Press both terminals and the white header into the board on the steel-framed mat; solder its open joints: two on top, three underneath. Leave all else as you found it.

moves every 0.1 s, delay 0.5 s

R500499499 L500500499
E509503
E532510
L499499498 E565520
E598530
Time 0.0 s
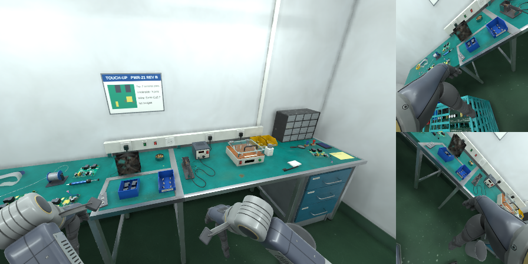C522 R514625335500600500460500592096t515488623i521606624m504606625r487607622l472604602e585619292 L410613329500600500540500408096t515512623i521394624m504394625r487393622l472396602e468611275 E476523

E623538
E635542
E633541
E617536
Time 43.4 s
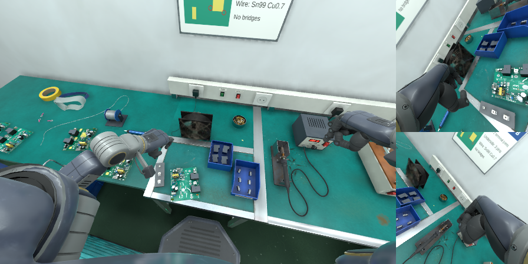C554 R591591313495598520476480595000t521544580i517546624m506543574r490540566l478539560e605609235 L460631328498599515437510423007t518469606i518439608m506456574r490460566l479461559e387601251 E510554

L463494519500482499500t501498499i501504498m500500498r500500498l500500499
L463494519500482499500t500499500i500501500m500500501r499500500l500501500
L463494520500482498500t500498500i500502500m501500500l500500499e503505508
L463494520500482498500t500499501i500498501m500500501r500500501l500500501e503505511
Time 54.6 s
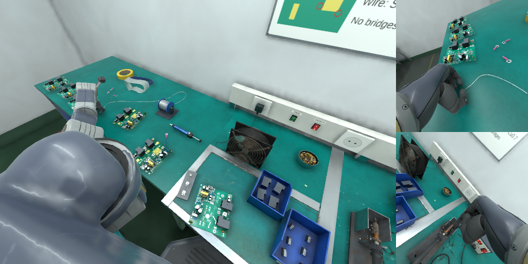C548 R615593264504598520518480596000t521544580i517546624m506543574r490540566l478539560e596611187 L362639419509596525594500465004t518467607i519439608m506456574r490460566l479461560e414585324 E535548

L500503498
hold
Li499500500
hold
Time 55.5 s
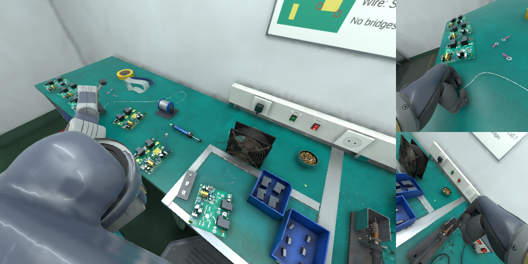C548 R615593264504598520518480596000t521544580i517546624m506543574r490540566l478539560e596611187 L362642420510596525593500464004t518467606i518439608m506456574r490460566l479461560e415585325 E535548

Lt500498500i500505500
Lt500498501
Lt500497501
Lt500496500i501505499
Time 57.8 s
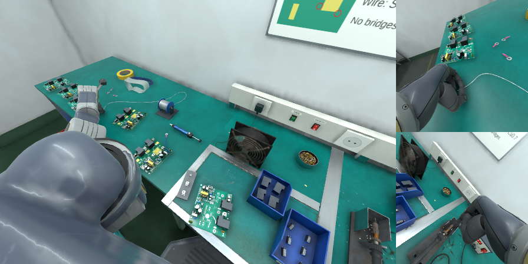C548 R615593264504598520518480596000t521544580i517546624m506543574r490540566l478539560e596611187 L362642420510596525593500464000t518461606i520450607m506456565r490460559l479460553e415585325 E535548

L500493499
L500490499
L500489499t501496498
L500490499
L500490499
L500490499t501497499i500501499
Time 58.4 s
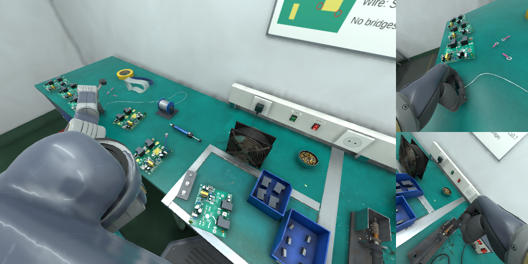C548 R615593264504598520518480596000t521544580i517546624m506543574r490540566l478539560e596611187 L362642419510596525593500464000t517460606i520450607m506455564r490458557l478459552e414585324 E535548

L500492499t501498499m500501502r500500501l501501501
Lt500498499i500501499r500500502l501501502
Lm500501503
Lm500500502r500500502
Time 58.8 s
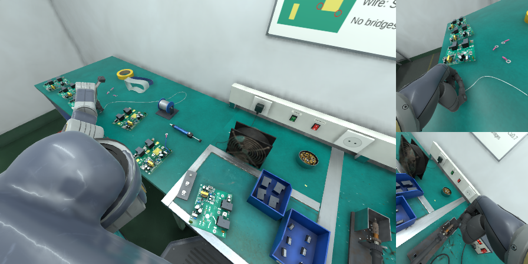C548 R615593264504598520518480596000t521544580i517546624m506543574r490540566l478539560e596611187 L362638419510596525593500464000t517460606i520450607m506455564r490458557l478459552e413585324 E535548

hold
Li500501499
hold
L501500499500499501500t500500499i500500499m500500501l500500501
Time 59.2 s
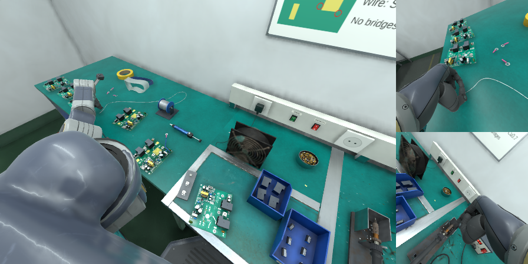C548 R615593264504598520518480596000t521544580i517546624m506543574r490540566l478539560e596611187 L362635419510596525593500464000t517460606i520449608m506456567r490458559l479460554e413584324 E535548

L502501499499498502500t500503500i499496500m500500502r500500502l500500502
L502503498498497503500t500506500i499491500m500500505r500499503l501502503
L502504498498496504500t501507501i499491501m500500505r500499503l501501503
L503504498498496505500m500501504r500500502l500501503
L502503499499497504500t500502500m500500502l500500502
L501502499500498502500r500501501
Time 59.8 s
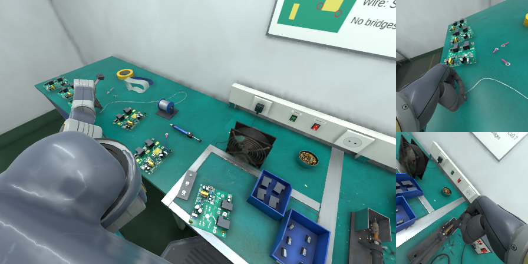C548 R615593264504598520518480596000t521544580i517546624m506543574r490540566l478539560e596611187 L362636419508597525594501465000t517461606i519448607m506456568r490458560l478460555e413584324 E535548

L501500499500499501500r500501501
L501500499
L500503499r500501501
L500506498
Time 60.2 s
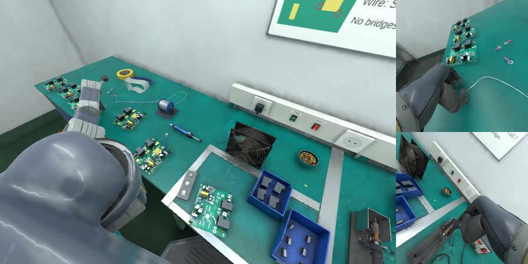C548 R615593264504598520518480596000t521544580i517546624m506543574r490540566l478539560e596611187 L363638419501598522595506470004t518468607i518439608m506457574r490458564l479461559e415585325 E535548

L500507498
L500506499
L500506499
L500504499
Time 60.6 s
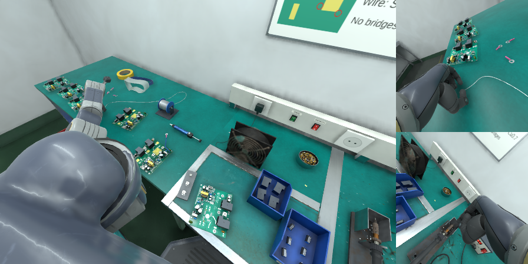C548 R615593264504598520518480596000t521544580i517546624m506543574r490540566l478539560e596611187 L363638419500598522595507471005t517467606i518439608m506456574r490459565l479461559e415585325 E535548

L500504499
Lt500500502
hold
hold
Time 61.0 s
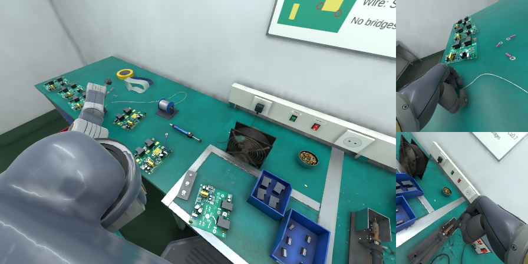C548 R615593264504598520518480596000t521544580i517546624m506543574r490540566l478539560e596611187 L363642419500598522595507471005t517467606i518439608m506456574r490460566l479461559e416586326 E535548

L499505499t500496501i500504500
hold
Li501504500
Li501504500
Lt501498501i500504500
R499499500 Lt501502501i500505500
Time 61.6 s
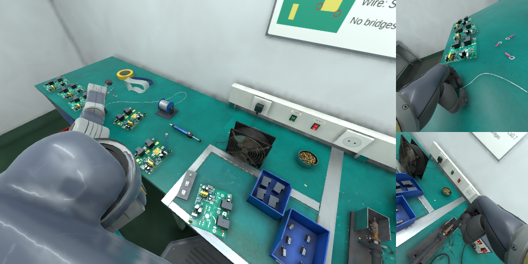C548 R615593264504598520518479596000t521544580i517546624m506543574r490540566l478539560e595611188 L363642419500598522595507471004t517466605i518439608m506456574r490460566l479461559e416586326 E535548

Lt501501500i500501499
Lt501497499i501503497m500500497r500500498l500499498
L499505498r500500497l501500497
Li500503499m500500497r500500497l501500497
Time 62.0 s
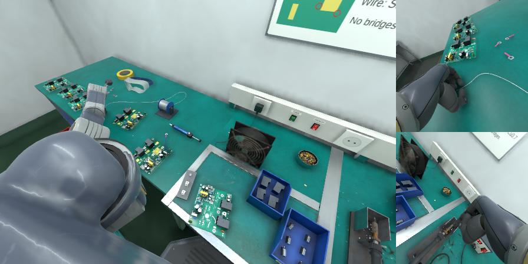C548 R615593264504598520518479596000t521544580i517546624m506543574r490540566l478539560e595611188 L363642420500597522595507471000t517464606i519444608m506456574r490460566l479461559e416586327 E535548

Lm500500497r500500497l501499498
Lm500500497r500500497l500500498
Lt500498501i500502500m500500497r500500497l500500498
Lm500500497r500499497l500500498
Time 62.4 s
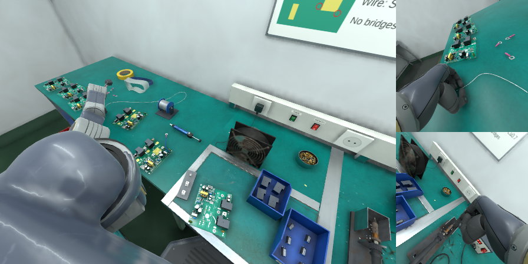C548 R615593264504598520518479596000t521544580i517546624m506543574r490540566l478539560e595611188 L363642419500598522595507471000t517464604i520448606m506456573r490460564l478461558e416586326 E535548

L498501498t500497500m500500497l500499498
L498498498m500500497
L499496499t500497500i500502499m500499498r500499499l500499499
L500493499t500497500l500499499
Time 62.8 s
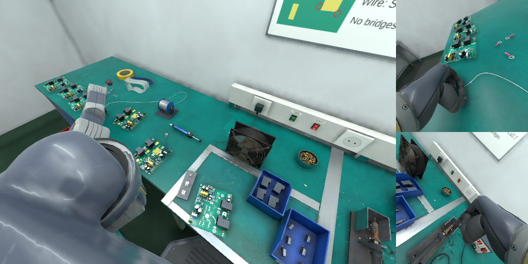C548 R615593264504598520518479596000t521544580i517546624m506543574r490540566l478539560e595611187 L363642419499597522595507471000t518462604i519449606m506456569r490460561l479460555e416586326 E535548

L500491499i501503498
L500491498t501497499
L500491499t501497499
L500492499t500498499i500502499
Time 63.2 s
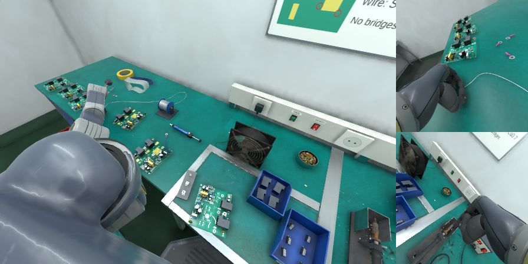C548 R615593264504598520518480596000t521544580i517546624m506543574r490540566l478539560e596611187 L363642419500598522595507471000t518462605i519450607m507456566r490459558l478460553e416586326 E535548

L501492499m500501502r500500501l501500501
L501492499r500500502l501501502
L500495499t500499499i500501499m500501502
Lm500500502
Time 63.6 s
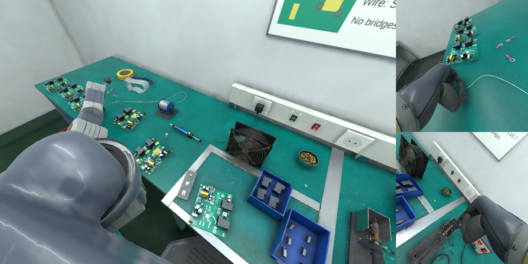C548 R615593264504598520518480596000t521544580i517546624m506543574r490540566l478539560e596611187 L363639419499598522595507471000t518461606i520450607m507455564r490458558l478459552e415586325 E535548

hold
hold
L504490496r500500501l500500501
L510480493e489502488
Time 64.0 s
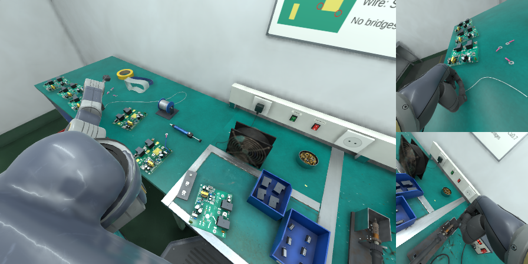C548 R615593264504598520518480596000t521544580i517546624m506543574r490540566l478539560e596611187 L363636419499598522595507471000t517461606i519450607m507456566r490458559l479459554e414585324 E535548

L518471490500502500500i500502499e485503482
L525468489499506500500
L529476492499512501500
L531486497498516501500
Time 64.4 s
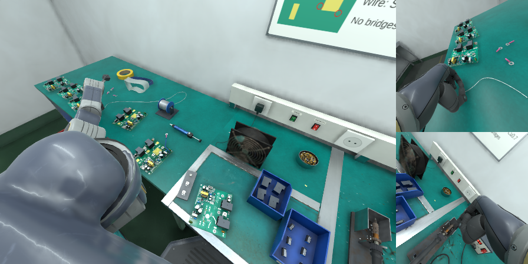C548 R615593264504598520518480596000t521544580i517546624m506543574r490540566l478539560e596611187 L364635418500598522595507471000t517461605i519449607m507456568r490458560l479460554e413586323 E535548

L530492500498518501500
L530494501498518502500
L530494500499518502500
L530493500499518501500
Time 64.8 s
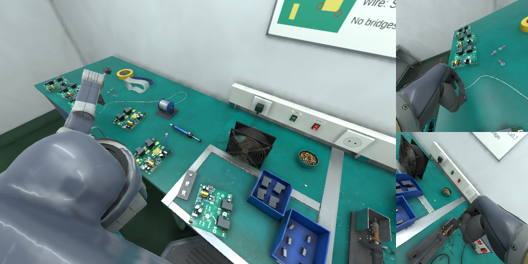C548 R615593264504598520518480596000t521544580i517546624m506543574r490540566l478539560e596611187 L374623415500598521592508462000t517461605i519449607m507456568r490458561l479460555e408588316 E535548

L529493500498518501500e497500496
L529493501498518502500e497497498
L529494501499518502500
L530494501499518501500
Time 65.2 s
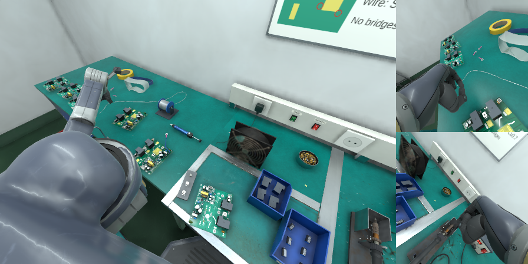C548 R615593264504598520518480596000t521544580i517546624m506543574r490540566l478539560e596611187 L387620415503598518579509439000t517461605i519449607m507456568r490458561l479460555e407592312 E535548

L530494501498518501500
L530493501498518502500
L529493501499518502500
L530493500499518501500
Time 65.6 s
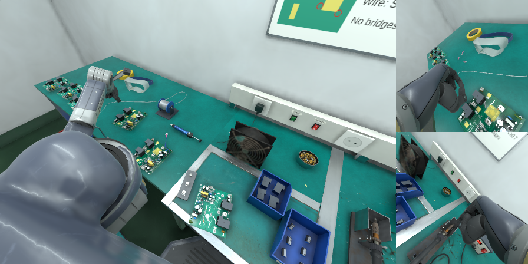C548 R615593264504598520518480596000t521544580i517546624m506543574r490540566l478539560e596611187 L400618416504599515559509420000t517461605i519449607m507456568r490458561l479460555e406592311 E535548

L530493500498517501500e501494506
L529494501498517502500e501493507
L529494501499518502500e502494508
L530494500499518501500
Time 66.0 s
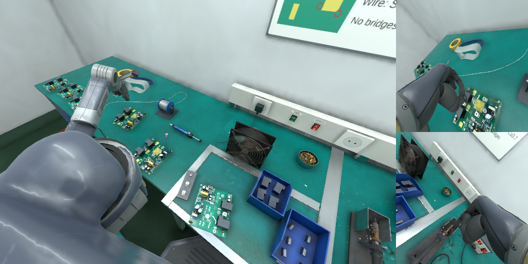C548 R615593264504598520518480596000t521544580i517546624m506543574r490540566l478539560e596611187 L413615416505599511534509406000t517461605i519449607m507456568r490458561l479460555e407591312 E535548

L530493500498518501500
L530494501498518502500
L530493501499518502500
L530493500499518501500
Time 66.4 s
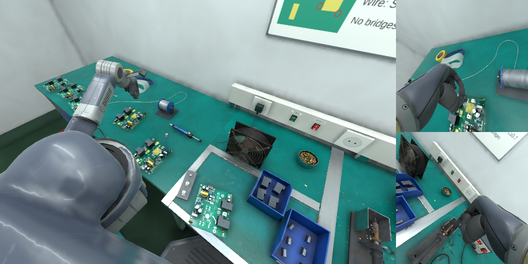C548 R615593264504598520518480596000t521544580i517546624m506543574r490540566l478539560e596611187 L426613417505600507508507401000t517461605i519449607m507456568r490458561l479460555e407589315 E535548

L529494500498517501500
L528494501498516502500
L525494501499515502500
L521495500499513501500e507492509
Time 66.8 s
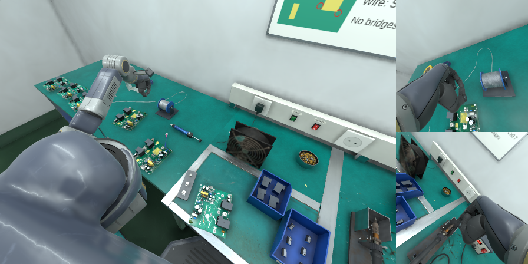C548 R615593264504598520518480596000t521544580i517546624m506543574r490540566l478539560e596611187 L438611417503600504484504401000t517461605i519449607m507456568r490458561l479460555e409587318 E535548

L515496499500509500500
L510497499500506500500
L506499499
L502499499500501500500
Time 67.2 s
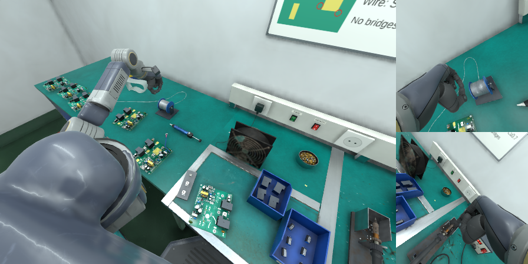C548 R615593264504598520518480596000t521544580i517546624m506543574r490540566l478539560e596611187 L451608417501600501457501410000t517461605i519449607m507456568r490458561l479460555e414583326 E535548

hold
hold
hold
hold
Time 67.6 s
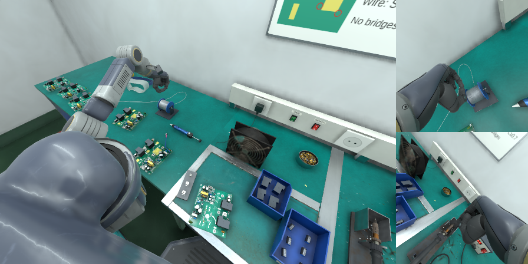C548 R615593264504598520518480596000t521544580i517546624m506543574r490540566l478539560e596611187 L457607417501600500448500415000t517461605i519449607m507456568r490458561l479460555e416582328 E535548

L499500499
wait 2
L499499499
hold
Lt501498500i500502500
Lt501501504i500498503m500500504
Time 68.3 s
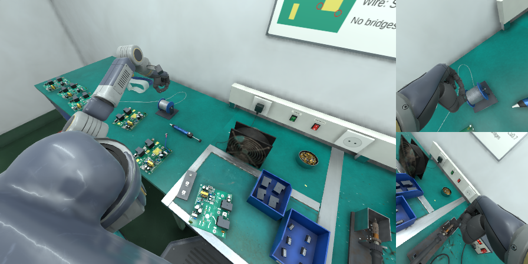C548 R615593264504598520518480596000t521544580i517546624m506543574r490540566l478539560e596611187 L456608417501600500447500415000t517461605i519449607m507456568r490458561l479460555e416582328 E535548

Lt500513514i497480516m499500521r500501501
Lt498534519i499462519m497477548r499500502l500501501
Lt496542513i504455511m497452551l500500502
Lt498536503i505467500m498446532r500500503l500500503
Li505483497m502464509r500500502l500500502
Lt500509498i503493498m503481500r500500502l500500502
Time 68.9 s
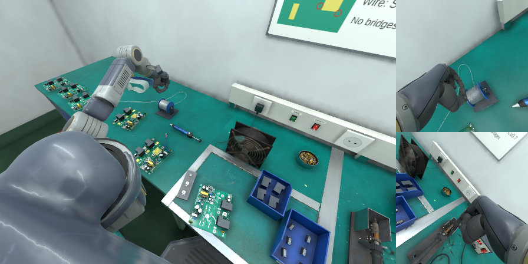C548 R615593264504598520518480596000t521544580i517546624m506543574r490540566l478539560e596611187 L456608417501600500448500415000t518464611i518444614m507458575r490459561l479460555e416582328 E535548

Lm502489500
Li501500500m501493500r500501501l501500501
Li500499500r500501501l501501501
hold
